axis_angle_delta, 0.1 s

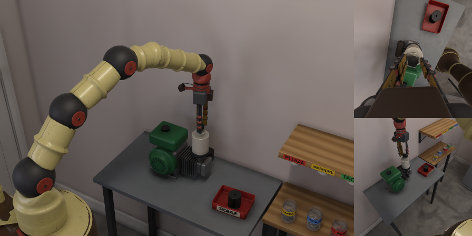R 782 -8 299, 0 0 -100, -84 -55 0, 41. Camera -454 -1113 1483, 58 58 -57, 70 -71 -1

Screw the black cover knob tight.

position: 0.0 0.0 -0.1; rotation: 0.00 0.00 1.00 29.5
